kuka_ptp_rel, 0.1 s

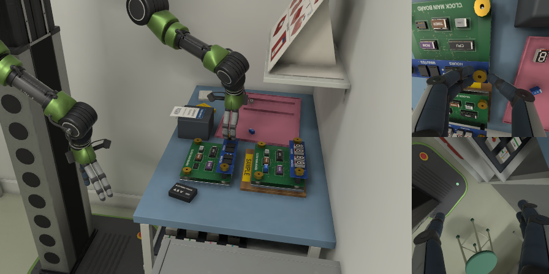R joints 1 -37 91 19 -71 31, 147 -205 783, 26 -13 -96, 70 -65 28, 126, tips 0 -75 146, 12 74 147, -12 74 147. L joints -28 21 53 -29 -87 -64, 523 25 876, -1 -16 -99, 12 98 -16, 23, tips 0 20 145, 12 -20 146, -12 -19 146. Torso joints 827. Base. Camera 600 -1062 1503, -13 85 -51, 99 15 2

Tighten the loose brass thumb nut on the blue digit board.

L: PTP_REL {A1 0.51, A2 0.92, A3 -1.50, A4 4.31, A5 -3.05, A6 10.13}
L: GRIP(23.7)
